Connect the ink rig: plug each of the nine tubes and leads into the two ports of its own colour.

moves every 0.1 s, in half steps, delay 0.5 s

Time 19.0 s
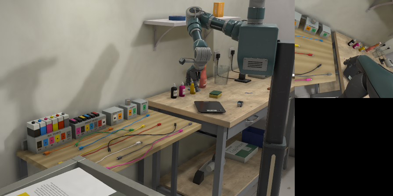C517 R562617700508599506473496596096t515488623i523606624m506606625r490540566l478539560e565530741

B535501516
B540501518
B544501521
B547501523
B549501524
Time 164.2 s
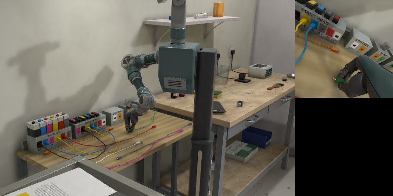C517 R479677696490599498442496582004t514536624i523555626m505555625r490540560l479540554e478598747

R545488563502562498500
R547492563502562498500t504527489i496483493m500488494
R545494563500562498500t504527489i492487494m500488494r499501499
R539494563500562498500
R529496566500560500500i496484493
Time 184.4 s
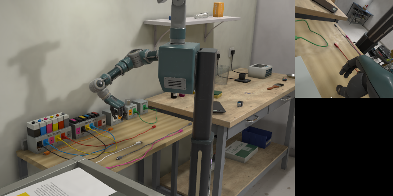C517 R460668707508599510596495472025t515527624i523567626m506567625r490540566l479539559e485592757

R492526501500514500500
R498514502500506502500
R502504498500502502500
hold
hold
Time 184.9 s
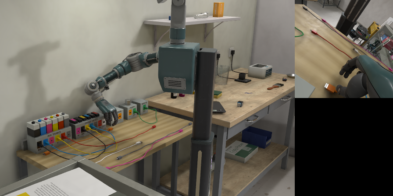C517 R452674700511599506580495440025t515527624i523567626m506567625r490540566l479539559e484598754

R506504506500496500500t500497500i500502500m500503500
R511508515500492500500t500492500i500508500m500508500
R513510517500492500500t500491500i500509500m500509500
R511510515500494500500t500491500
R505516510500496500500t501492500
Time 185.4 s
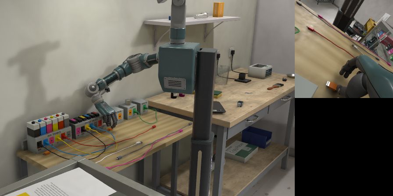C517 R452676701510599506578496437025t515527624i523567626m506567625r490540566l479539559e485599754

R496520502t501493500
R494518498t501494500
R494514500
R492510499t500495500
R492506495
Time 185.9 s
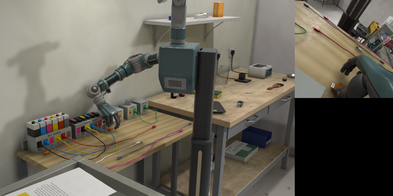C517 R454679704510599507582496442042t514519624i523576626m506576625r490540566l479539559e486599755

R489502493
R489502493
Rt497496499
Rt495496499
Rt494496499
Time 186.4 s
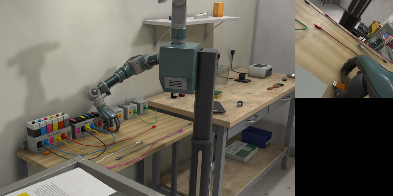C517 R454682703509599507582497442045t516517625i523576626m506576625r490540566l479539559e485601754

R492502499t493496499
hold
Rt495500500i500497500m500498500
Rt498503500i500495500m500495500
Rt498504500i500495500
Rt498504500i500494500m500495500
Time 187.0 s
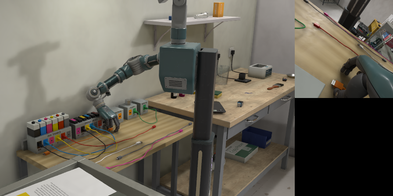C517 R453682702509599507581497442044t518517624i523576626m506576625r490540566l479539559e485601753

R496502500t498504500i500494500m500496500
Rt498504500i500494500m500496500
Rt498504500i500494500m500496500
Rt499505500i500494500m500496500
Rt499505500i500494500m500496500
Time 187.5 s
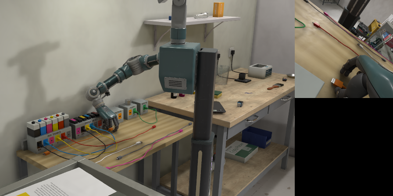C517 R452682702508599507581497442034t517522624i523570626m506571625r490540566l479539559e484601753

Rt499506500i500494500m500496501
Rt499506499i500494499m500496500
Rt499507499i500494500m500495500
Rt499503500i500499500m500494500
Rt500502499m500495500
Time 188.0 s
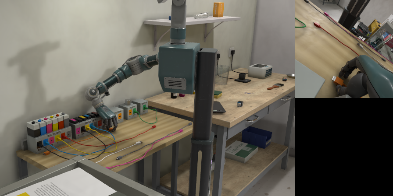C517 R452682702509599507581497442021t516527625i523561626m506564625r490540566l479539559e484601753

Rm500495500
Rm500494499
Ri500498500m500499500
Rt501514497i499493498m500496498r500500499l500500499
Rt502525492i498488495m499492495r500500497l500500497
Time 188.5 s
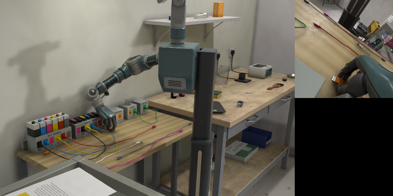C517 R452682702509599507581496442013t515529625i524557626m506557626r490540566l479539559e484601752

Rt503532487i497485493m499487492
Rt503530488r500500497l501500497
Rt503530488m499488494r500500497
Ri496485494m499487494r500500497l501501498
R502502498i495484494r500500497l500500498
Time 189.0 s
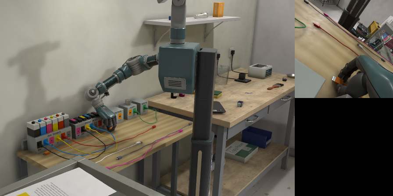C517 R452682702510599506581496442008t515531624i524555626m506554624r490540564l479539557e484601752

hold
R500502500t503531487i495483493m497486493r500501497l500500498
hold
hold
R500502500t503532487r499501499l500501499
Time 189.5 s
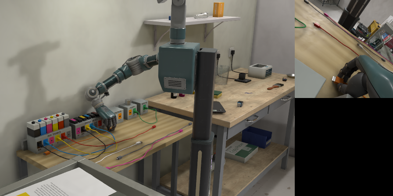C517 R452682702510599506581496442007t515532624i525555626m508553625r491540560l479540554e484601752

hold
hold
Ri499482493r500501499l500501499
R500502500
hold
hold
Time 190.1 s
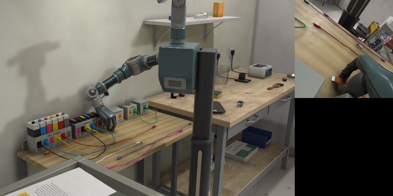C517 R452682702510599506582495442007t516532624i521555626m508553625r490541557l479541552e484602752

R500496500
R502490500
R504480496t503530488i496483493m496486493r500501499
R506474494t502525492i497486495m496489495
R506476494
R506482496m498488494
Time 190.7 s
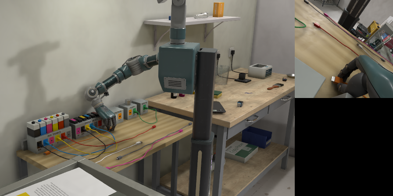C517 R452682702510599506582495442007t516532624i524555626m509553625r490542556l478541551e484601752

Rt503526491i496485494
hold
Rt503528490m498487494
Ri495485494
Rm498486493
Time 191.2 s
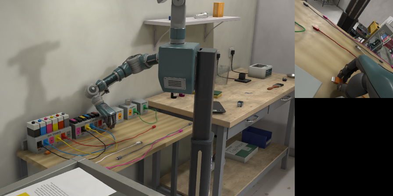C517 R452677702510599506581496442007t515531625i525554627m505553626r490543555l478542551e485599754

Rt503529489i495484494
R504498496t503530488
R514498495
R528500494t503528490i495486494
R543502491
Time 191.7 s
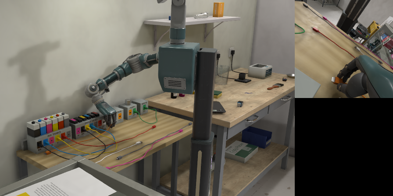C517 R452676702510599506581496442007t515531625i525554627m507553626r490543555l478542551e485599754

R549506490
R536518495
R518526499
R506524500
R500514498
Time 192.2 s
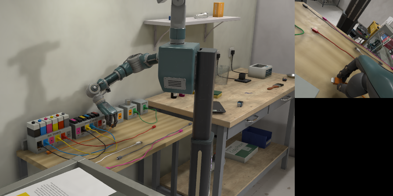C517 R456676701510599506582496442007t515531625i526553626m509552626r490543555l478542551e487599757

hold
hold
Rt503531489i494485494m496486493
Rt503526491i495489496m496490494r500500501l500500501
Rt501512496i497499498m498500497r500497503l501498503
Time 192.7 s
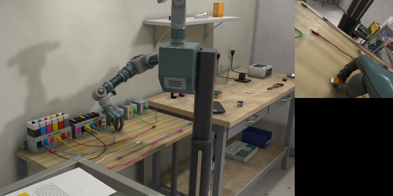C517 R463681701510599506581496442007t515531625i526553626m509552626r490543555l478542551e489601758

Rt501499498i499510499m500511499r500498506l501498505
Rt501495499i499513499m500514499r500499508l501498507
R502500498t500493500i499512499m500513500
Rt500495500i499506499m499506500r500500504l500500503
Rt500499500i500501500m499501500
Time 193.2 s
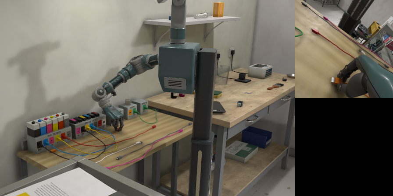C517 R462681701510599506582496442008t514531625i525555627m507554626r490542557l478541552e489601758

Rl500500501
R500490496m500499500
R497478492i500499500
R497472490
R497474492
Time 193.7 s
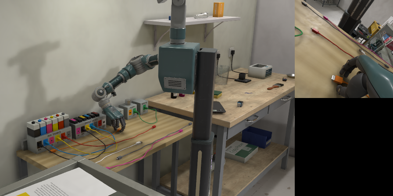C517 R462682701510599506582496442027t515526624i524568625m506568625r490540566l479539559e489601758

R498482494
R500492496
hold
hold
R504502500500496500500
R504504502500494500500t500506499i500496499m500497499l500500499
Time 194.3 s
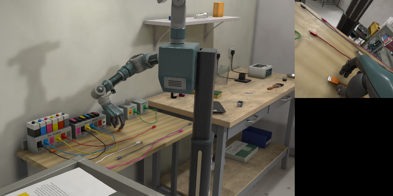C517 R462676699510599506582496442026t515527624i524567625m506567625r490540566l479539560e488599758

R506504506502490500500t500501500i500498500m500498500l501500500
R507506508502486500500t500506499i499497500m500498500
R507506508500484500500t501513496i499493498m500494498r500500497l500501498
R509506507500486500500t500499500i500501500m500500501r500500501l499500500
R508506505500490500500t500494502r500500501l500500501
R506506504500492500500m500503501
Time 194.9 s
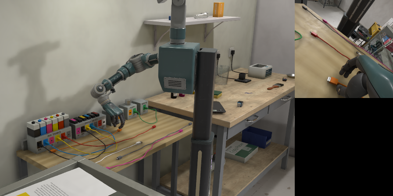C517 R462676700510599507583495445021t515529624i524565625m506566625r490540566l479539559e488599758

R502510498m500501500
R500516494
R500516494
R500512496
R500508494
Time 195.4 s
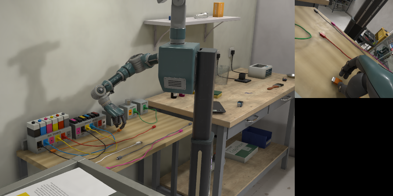C517 R464678703509599508590495456020t515529624i523565625m506565625r490540566l479539560e488599757

R499504492
hold
hold
Rt497500499
hold
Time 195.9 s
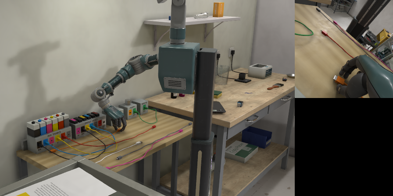C517 R463682702509599508590495456022t515528625i524565625m506565625r490540566l479539560e487601756

Rt497504500i500498500m500497500
Rt499504500i500496500m500495500
Ri500495500
Rt499505500i500495500m500495500
R502502498t499505500i500495500m500495500
Rt499506500i500495500m500495500
Rt499503499i500499500m500499500
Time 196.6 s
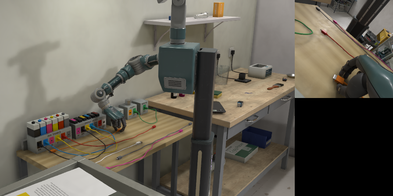C517 R463682701509599508590496456018t516530625i524563625m506563625r490540566l479539560e487601755

Rt500514495i499495498m499495497r500500499l500500499
Rt502525490i498490495m499490494r500500497l500500497
Rt503531487i497486494m499486493
R502500498t504528488r500500497l501500497
R502490498i497485494r500500497
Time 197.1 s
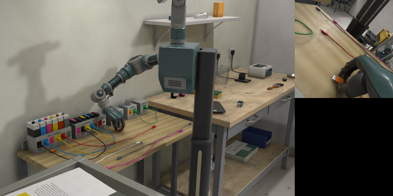C517 R463682701509599508590496456012t516531625i524558626m507558626r490540566l479539560e487601755

R504476500l501501498
R517460507500496500500t503520493i498488496m499489495r500500497l500501498
R535450515500492500500t503519493i498489496m499490495l500500498
R561454534500486500500r499500497l500500498
R584466550500480498500t502521493l500501498
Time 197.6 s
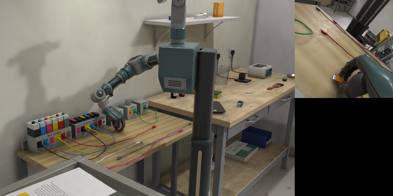C517 R463681701509599508590495456008t515535624i523558625m506557625r491540562l479539556e487601755

R595484567500474498500
R596500577500472498500t503524491i498487495m500489495r500501499l500501499
R594506583502474498500t503522492i498488496m500490496r500501499l500501499
R591502585502474498500t503524490i498487495m500489494r500501499
R589500588500474498500t503527489i497485495m500487494r500501499
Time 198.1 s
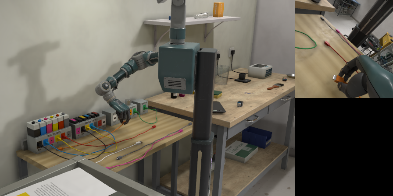C517 R475671709508599508594495466008t515535624i524559626m505556625r490540558l479540552e495594766

R591498589500474498500t504530487i497484494m500486493r500502499
R591498589502474498500e603470532
R589498590502472498500i496483493m498485492e606470524
R587496590502470498500e613472516
R586494580502468498500e613472508
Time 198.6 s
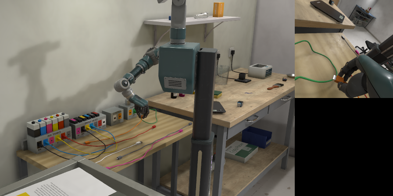C517 R499671732507599509599494490007t515535624i524559626m506556625r490542557l478542551e518589780

R559484534500460498500
R523474480500454498500
R475472434502458498500
R437476410502466498500
R406488419502468498500
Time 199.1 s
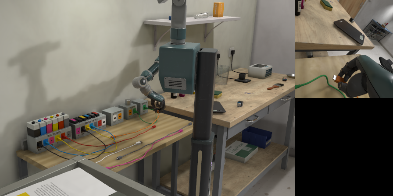C517 R523670756505599511598493516007t514535624i524559626m504555625r490543556l478542551e548581785

R392498444500470498500
R388510474500474498500e395508468
R394518500500476498500e424496474
R411522513500482500500
R433522515500488502500
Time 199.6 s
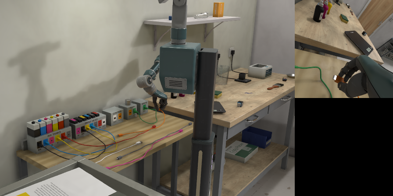C517 R514664742503599513586491550007t514535624i523559626m504555625r490543556l478542551e528586783

R459520513500494502500
R481516509
R494510504
R500502500
hold
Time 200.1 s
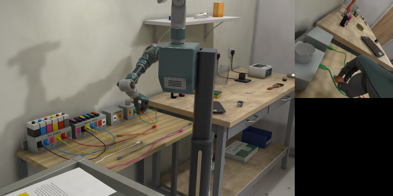C517 R489669741502599513575490566007t514535624i523559626m504555625r490543556l478542551e508587776

hold
R496502500500496500500
R490504505502492500500
R488504507502490500500
R488502507502490500500
R488502507
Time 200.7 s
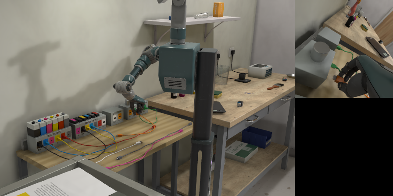C517 R486671743502599513574490566007t514535624i523559626m504555625r490543556l478542551e507588775

R489500509
R490498507
R492498505
R492498505
R492500503
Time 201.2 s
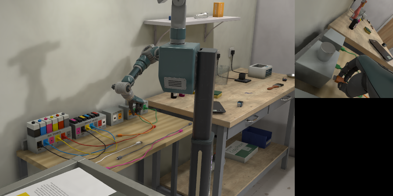C517 R483672745501599514569489571007t514535624i523559626m504555625r490543556l478542551e506588774

R494500502
hold
hold
hold
R494498502
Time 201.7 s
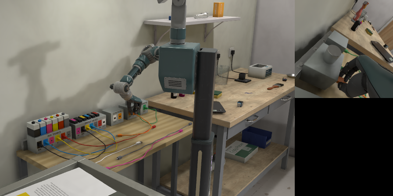C517 R480672747501599514569489571007t514535624i523559626m504555625r490543556l478542551e506587774

R490498505
R488500507
R488500507
R488498507
R487498509
hold
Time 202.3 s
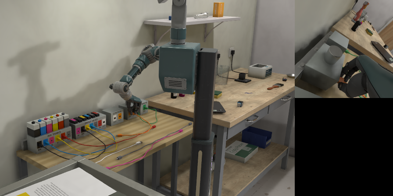C517 R480672747502599514569489571007t513535624i523559626m504555625r490543556l478542551e506587774

hold
R496500502
R502498496
R504498496
hold
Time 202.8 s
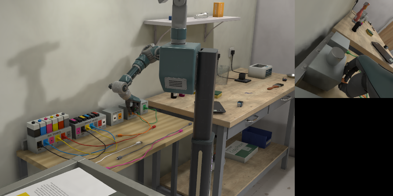C517 R479672748502599513569489572007t513535624i523558626m503555625r490543556l478542551e505587774

hold
Rt505530487
Rt504522491i498488495m502491495r500499502l500499501
Rt502507497i500498498m502500498r500499504l501498505
Rt501496500i500505499m502508500r500497507
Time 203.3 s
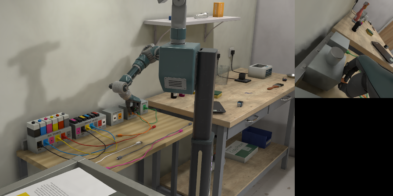C517 R479672748501599514569489571007t514535624i523558626m504555625r490543556l478542551e506587775

Rt500495500m501509500r500498507l501499506
Rt500495500i500504500m501509501
Rl500499502
Rt500499500i500501500m500500501r500500502l500500501
Rm500498500r500500501l500500501
R502494496i500499500
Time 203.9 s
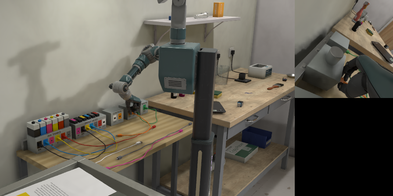C517 R479672748501599514569489571013t515533624i524562625m506559624r490540562l479540556e506587775

R506488494
R511480483500496500500
R514474469500488500500
R505478454500474500500
R492486440500460502500
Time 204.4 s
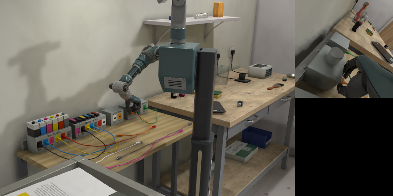C517 R479672748501599514569489571020t515529624i524564625m507564625r490540566l479539559e506587775

R483492431498448502500
R479494427498442500500
R476496426498440500500e443496458
R476496426498440502500
R478496425498442502500
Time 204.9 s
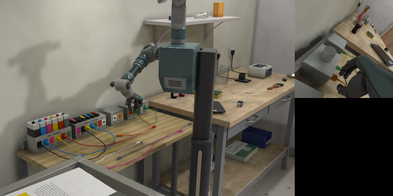C517 R481667741499599514559490580020t515529624i524564625m507564625r490540566l479539559e502586772

R478496425498442500500
R477494428496440500500
R477494428496440500500
R479496427498442500500
R477496432498444500500
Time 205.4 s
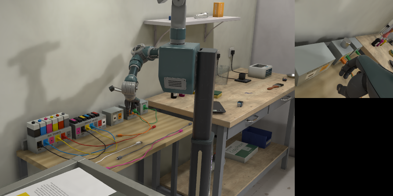C517 R474666721492599509509492599020t515529624i524564625m507564625r490540566l479539559e487586761

R482498443498452500500
R487500459498462500500
R494502476498472500500
R499504490498482500500
R502504496500492500500
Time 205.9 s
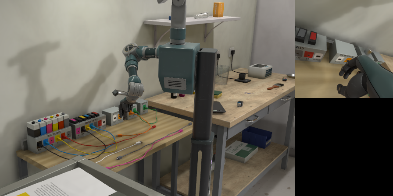C517 R467665702489599501456494589020t515529624i524564625m507564625r490540566l479539559e476582749

R502502498
hold
hold
R502500494500508500500t500498500i500503500m500503500
R505504488500516500500
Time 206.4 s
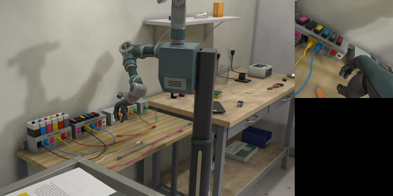C517 R465666695490599497433496574020t515529624i524564625m507564625r490540566l479539559e475580747

R508506477500526500500
R510506471500534500500
R511508465500546500500
R513510461500552500500
R511522463502546500500
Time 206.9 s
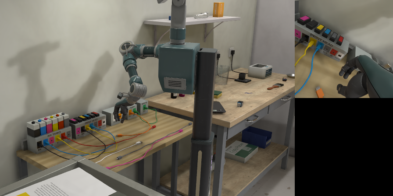C517 R465666694490599497435495576022t515528624i524565625m507566625r490540566l479539559e474582746

R510536471502536500500e491536459
R507538485500524500500e492514469
R502530494e495504484
R500518498e500504496
R502506498500500500500
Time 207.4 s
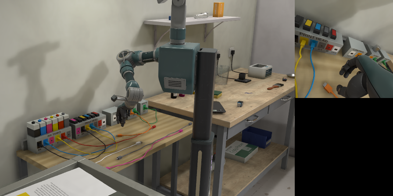C517 R467668686489599501468495595024t515527624i524566625m507567625r490540566l479539559e471596735

hold
hold
R496508498500502500500t500501500i500499500m500498500
R492518497t501505499
R494522496500502500500t500501500
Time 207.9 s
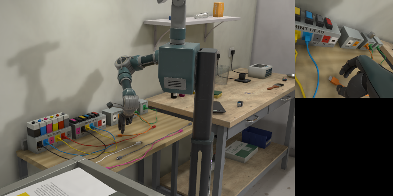C517 R468676684490599503482495598024t515527624i524566625m507567625r490540566l479539559e470598730

R498520498t501504499i500498499m499498499
R502516498t500498501i500499500m499500500
R502514498
Rt500498501m500501501
hold
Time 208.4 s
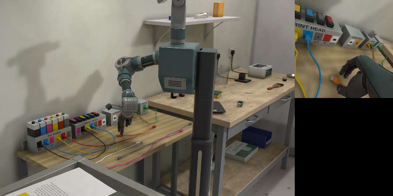C517 R467680684490599503484495599020t515530624i524566625m507565625r490540566l479539559e470600729

hold
Rt500503500i500498500m500497500
Rt500505500i500496500m500495500
Rt500506500i500496500m500494500
Rt500506500i500496501m500494500
Rt500507499i500496500m500494499
